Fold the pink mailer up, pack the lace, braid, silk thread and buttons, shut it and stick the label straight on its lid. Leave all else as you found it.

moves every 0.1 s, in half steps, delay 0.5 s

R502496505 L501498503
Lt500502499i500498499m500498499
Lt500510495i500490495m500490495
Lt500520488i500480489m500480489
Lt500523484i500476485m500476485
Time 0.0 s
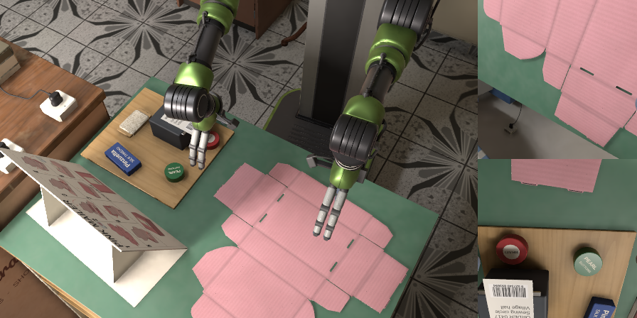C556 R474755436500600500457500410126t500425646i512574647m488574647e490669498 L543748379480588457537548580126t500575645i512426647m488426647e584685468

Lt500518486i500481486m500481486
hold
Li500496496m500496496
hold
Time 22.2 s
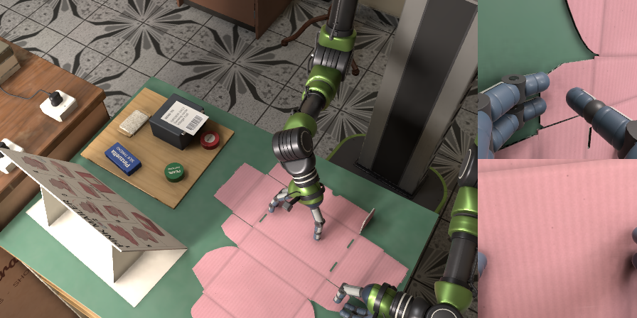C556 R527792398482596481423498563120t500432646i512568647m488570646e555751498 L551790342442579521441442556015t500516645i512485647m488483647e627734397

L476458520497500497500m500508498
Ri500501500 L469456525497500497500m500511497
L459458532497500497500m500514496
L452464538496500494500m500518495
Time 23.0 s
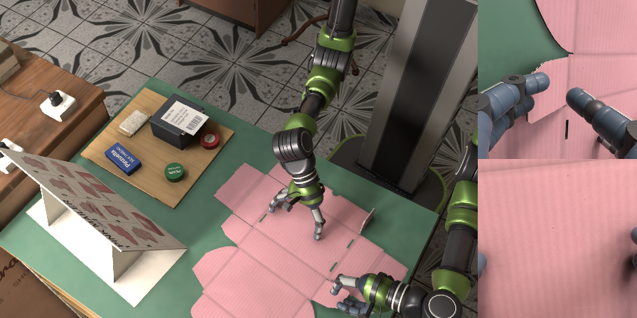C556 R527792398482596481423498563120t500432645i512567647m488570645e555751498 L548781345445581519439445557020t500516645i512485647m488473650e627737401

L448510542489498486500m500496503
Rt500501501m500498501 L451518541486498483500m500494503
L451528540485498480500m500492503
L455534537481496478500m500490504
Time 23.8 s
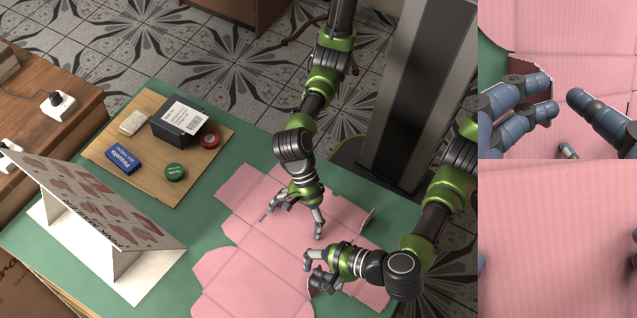C556 R527792398482596481423498563121t500431645i512568647m488570645e555751498 L533777357454588512433457560009t500516645i512485647m488495643e621740409

L483542514480496476500
Lm500499500
Lm500500501
Lm500501501
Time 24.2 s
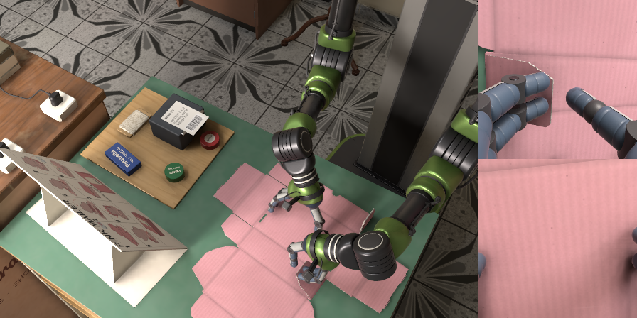C556 R527792398482596481423498563121t500431645i512568647m488570645e555751498 L526783362466594501427473562014t500516645i512485647m488485647e617740413

Lm500502501
Lm500502501
R498510505 L502502501506502507500m500503501
R495472506501498498500 L506480496516502518500
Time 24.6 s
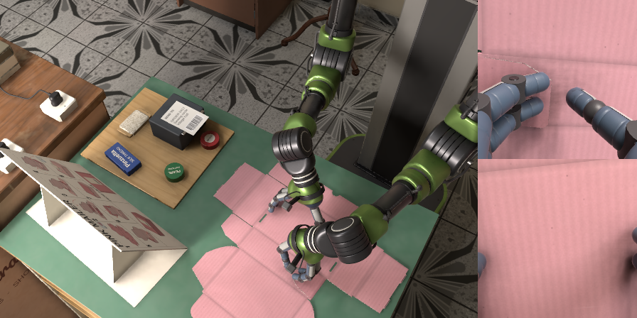C556 R527792398482596481423498563120t500431645i512568647m488570645e555751498 L523789364480597489423491563015t500516645i512485647m488481647e612739416

R480442506497498492500 L513458491523504528500m500504500
R455420506488496483500t500501500 L523436484526504536500m500504500
R436420511479496473500t500499500 L533426480526504536500
R422438513475494467500 L542428475525504533500m500501500
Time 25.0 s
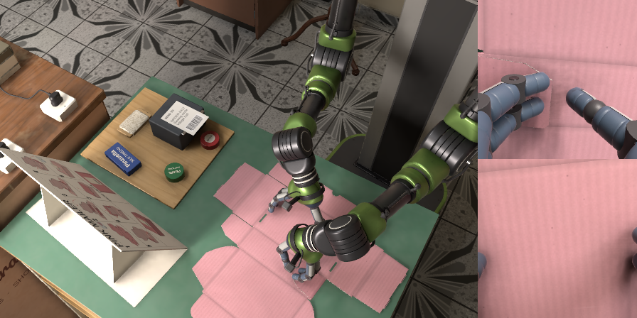C556 R527792398482596480423498563120t500431645i512568647m488570645e555751498 L523789364481598489423492563015t500516645i512485647m488482647e612739416

R414452511474494464500 L541432481m500500499
R408462509474494464500 L538436504502502505500m500499499
R409464507473494462500 L535444535489498491500
R410466510473494462500 L534460561479496479500
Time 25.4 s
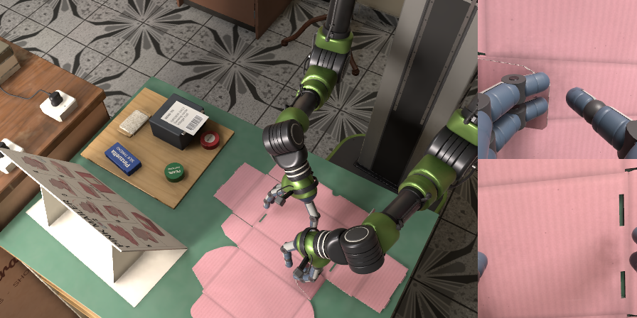C556 R523785398488597478422504562119t500432646i512568647m488568646e554751498 L525783362467595500426475563013t500516645i512485647m488486647e615740414

R410466510473494462500 L535474577473496472500
R410466510473496463500 L537482583470496469500
R422470508476496470500 L537486583468494468500
R449480506485498480500 L536488580468494468500
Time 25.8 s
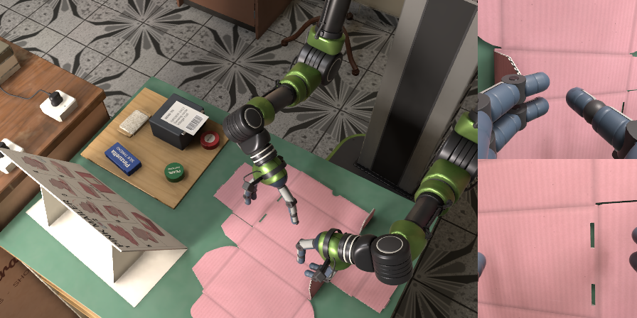C556 R510777399507593464423528558120t500431646i512568647m488568646e546749496 L531772361458590507430463561013t500516645i512485647m488486646e620741412

L532490569473494472500
L523492546
hold
hold
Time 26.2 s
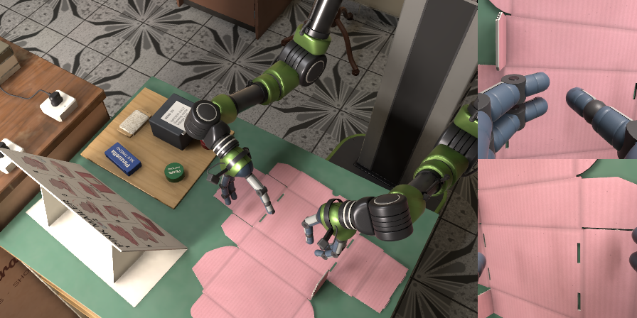C556 R496771400528583452430552549120t500431646i512568647m488568646e535745492 L537768372471596493425482564014t500516645i512485647m488485646e623745421

hold
hold
hold
hold
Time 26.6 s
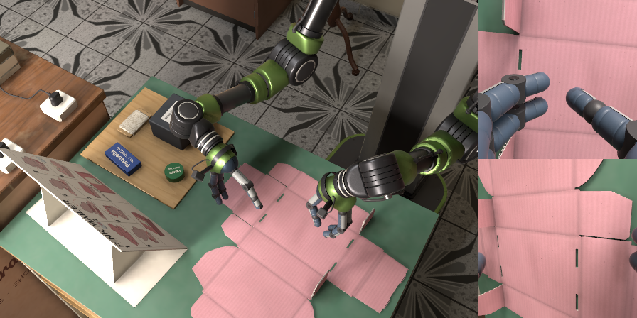C556 R491769401533579448433559546120t500431646i512568647m488568646e529742491 L541766382485596479422502562014t500516645i512485647m488485646e626748430

L503498503
R504498500 L505500504
hold
L503500503
hold
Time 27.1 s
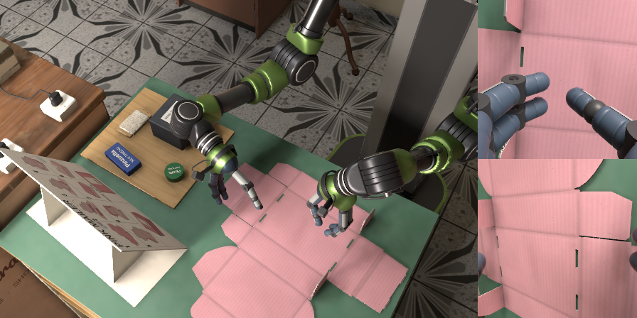C556 R491769401533579448433558546120t500431646i512568647m488568646e529742491 L542766382486597478422502562014t500516645i512485647m488485646e626749431

hold
R495508502t500507500i500493500m500492500 Lt500508500i500492500m500492500
R488516501t500511500i500488500m500487500 Lt500516500i500484500m500484500
R481522503t500511500i500489500m500488500 Lt500523500i500477500m500477500
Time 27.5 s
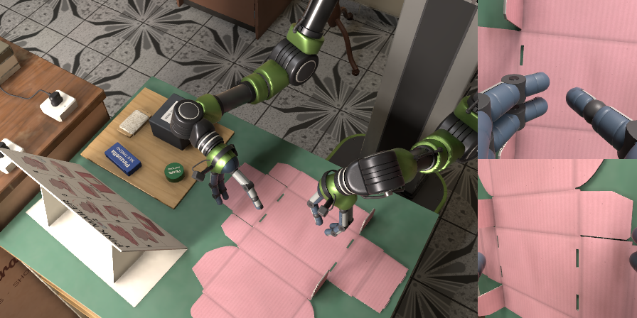C556 R491769400533579448433558546120t500431646i512568647m488568646e529743491 L542766382486597478422502562014t500516645i512485647m488485646e626749431

R479524502t500510499i500489499m500488500 L501506503t500526500i500474500m500474500
R479524502t500510499i500489499m500487500 L498544510t500527500i500473500m500473500
R479526502t500511500i500488500m500488500 L493586521t500525500i500474500m500474500
R481526503t500512500i500487500m500488500 L491620529i500483499
R481526503t500512500i500487500m500488500 L491628529
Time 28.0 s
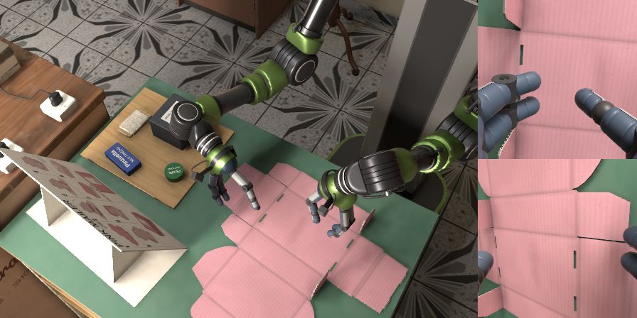C556 R490771400533579448433558546102t500439646i512559647m488558646e528742491 L542766382486597478422502562035t500527646i512475647m488475647e626749431

R479524502t500512500i500488500m500488500 L495608522
R479524502t500512500i500488500m500488500 L498584514
R479524502t500512500i500488500m500488500 L501560507
R479524502t500512500i500488500m500488500 L503548503
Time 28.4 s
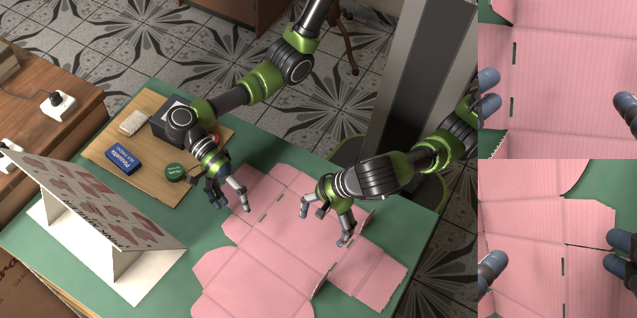C556 R487775401533579448433558546076t500452645i512545646m488544646e526741490 L541774384486597479422502562100t500559646i512442648m488442647e628749432

R479526504t500512500i500488500m500488500 L504532502
R481526503t500511500i500490500m500495500
R485520500t500505500i500495500m500495500 Lm500502501
Rt500501500i500499500m500499500 Lt500501499m500503501
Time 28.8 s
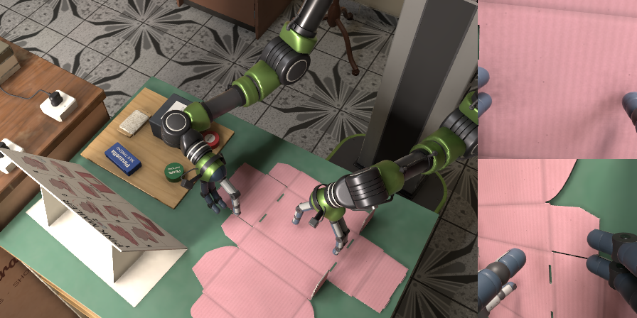C556 R483780401533579448433558546046t500467646i512530646m488529647e523739489 L540791387486597478422503562109t500564646i512437646m488437647e632751436

Rt500507497i500495498m500493498 Lt500502499
Rt500503500i500498500m500498500 Lm500504502
Rt500507498i500495499m500495499 Lt500502500
Rt500512495i500491497m500491497
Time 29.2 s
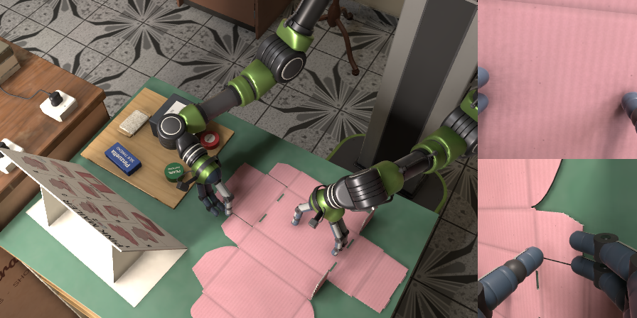C556 R480783401533579448433558546020t500481646i512517646m488518647e520737487 L539792388485596478422502562110t500563646i512437646m488435646e632751437

Rt500498501i500501501m500501501 Lm500505503
R499500497
R498502495 Lt500502501m500506503
Lm500506503
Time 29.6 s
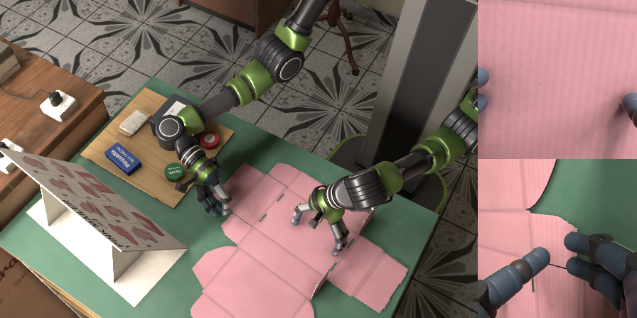C556 R479784401533579448433558546012t500485645i512514646m488514646e518736487 L539792388485596478422502562110t500563645i512437646m488435645e632751437

Rm500501500 Lt500503501
Ri500501500 Lm500506503
R499500497 Lm500506503
Lt500503499
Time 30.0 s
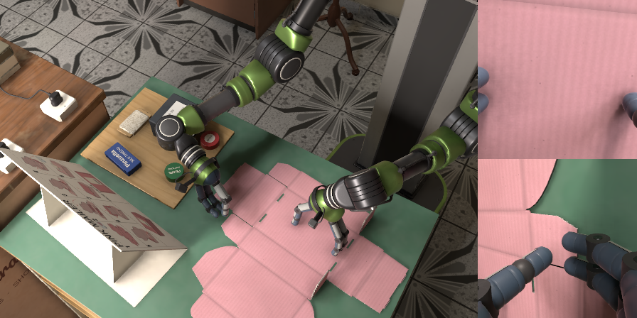C556 R479784401533579448433558546010t500486645i512513646m488513646e519736487 L539792388485596478422503562110t500563645i512437646m488435646e632751437

Lt500501500i500502501m500504502
R501506498 Lt500495501i500506501m500506501
R501520498 Lt500489502i500509502m500510502
R501536498
R503544499 Lt500492501i500502500m500510502
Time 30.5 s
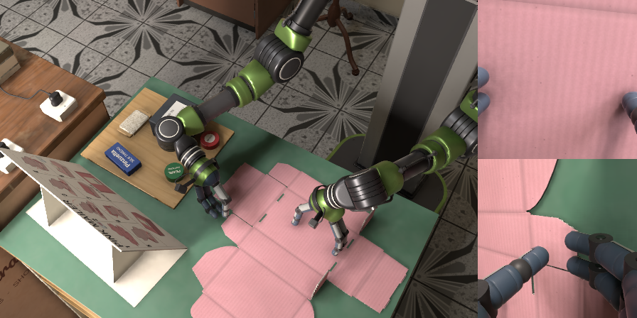C556 R479785401533579448433558546013t500484645i512515647m488515647e518735486 L539792388485596478422502562110t500564646i512437646m488436647e632751437

R504540495 L507532499t500495501i500498500m500508502
R511526490 Lt500497500i500496499m500507501
R517512486 Lt500498500i500496499
R522506481 Lt500499500i500496499m500506502
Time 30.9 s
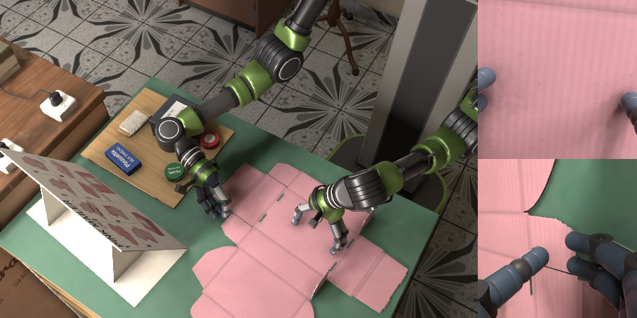C556 R479786401533579448433558546013t500484645i512515647m488515647e518735486 L539792388485596478422502562106t500562646i512444648m488434646e632751437

R521504483m500504501 Lt500500501
Rm500504502 Li500497500m500505502
R514508489 Lm500505502
Lt500501500
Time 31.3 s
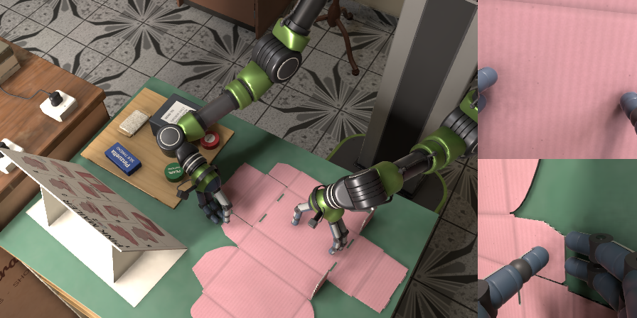C556 R480791400533579448433558546012t500484645i512515647m488512646e517734485 L539792388485596478422502562106t500562645i512443648m488434645e632751437

Lm500504502
R510510492m500499502
hold
R510506492
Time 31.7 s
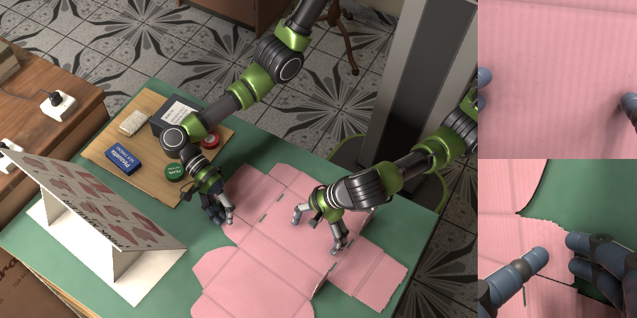C556 R481791399532579448433558546014t500484645i512515647m488516646e518735485 L539792388484596478422501562108t500562646i512439647m488434645e632751437

R508502493m500498502
R507496494m500497501
R504492495
R507486494m500494500
R508478493m500493499
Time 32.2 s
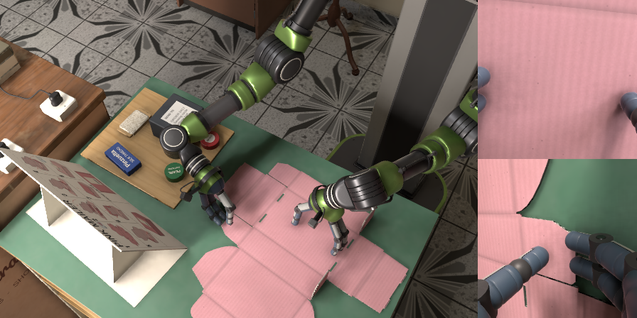C556 R481791399532580449433557547015t500484645i512515647m488517647e518735485 L539792388484596478422502562109t500562645i512438647m488434645e632751437

R511470490500500500500m500491498
R515464487501500503500m500489496
R522458479503500503500m500487496
R532456473503502503500m500486495
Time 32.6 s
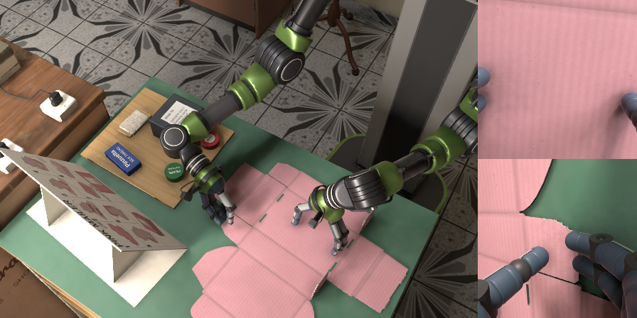C556 R482790399533579449433558546016t500484645i512515647m488520649e519735485 L539792388485596478422502562109t500562645i512438647m488434645e632751437

R542456466503502503500m500484495
R549462460503502503500m500484494
R556472455505500504500m500485495
R557484456506500505500
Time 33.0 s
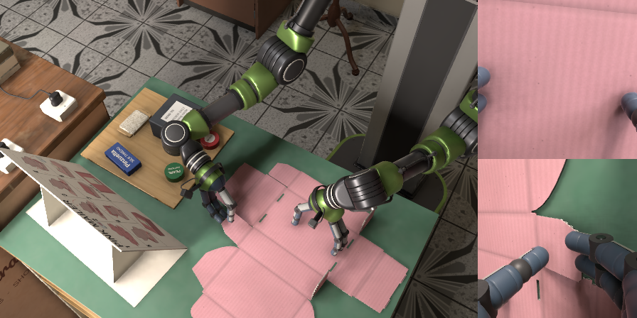C556 R482785398532580449432557547017t500484645i512515647m488522649e520736485 L539792388485596478422502562109t500562645i512438647m488434645e632751437

R555490457507502508500m500500501
R555496457508502510500m500505503
R555506457511502514500m500507504
R552516458514502517500m500509504
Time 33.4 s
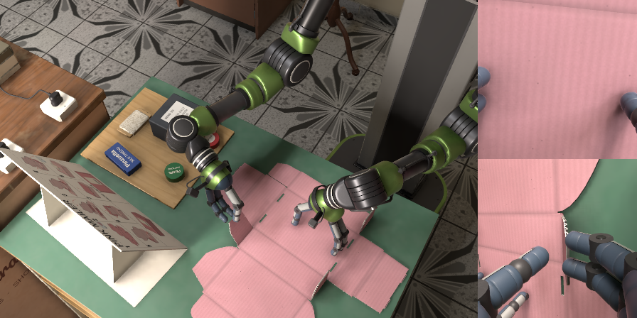C556 R487777393529582451431553549010t500484645i512515647m488508643e524738485 L539792388485596478422502562109t500562645i512438647m488434645e632751437

R549526459516502518500m500511504 L507530499501502498500
R546536461517504521500m500513505
R542544466520504524500i500499500m500515505
R536552470523504528500m500516505 L506530501
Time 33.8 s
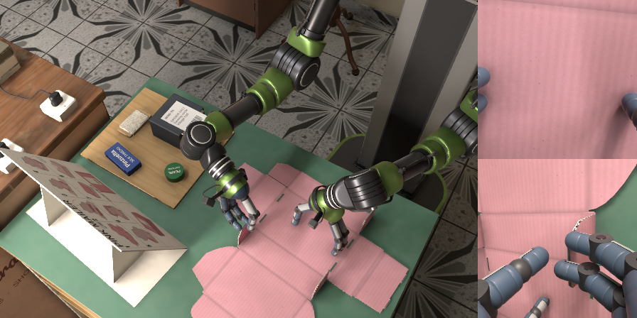C556 R496775387525586454429548551008t500484645i512515647m488504643e529740483 L539792388485596478422502562109t500563645i512438647m488435645e632751437

R529558474525504531500i500498500m500518505
R525560478527504532500i500499500m500515504
R518546484521502527500
R510528492512502517500m500503501
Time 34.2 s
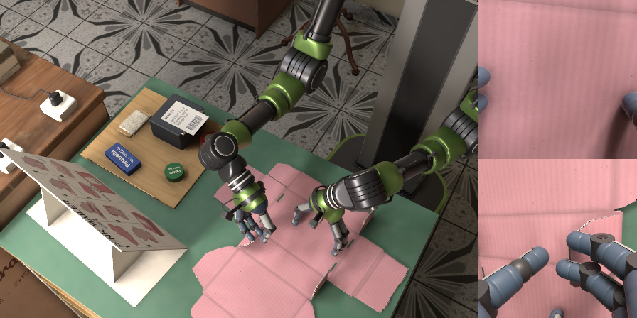C556 R504779380515591462425536556009t500484645i512516647m488505644e533740480 L539792388485596478422502562109t500563645i512438647m488435645e632751437

Rm500500501
Rm500498500
Rm500496500
Rm500495500
